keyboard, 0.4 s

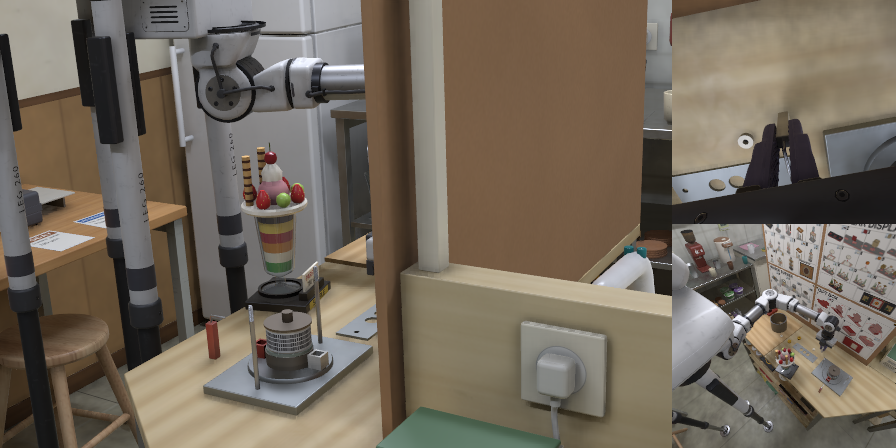R 61 506 1214, 0 100 0, -50 0 -87, 11. Base. Camera 551, -2 29 96, 100 6 0

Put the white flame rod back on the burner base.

> a21 r47 s17 x11
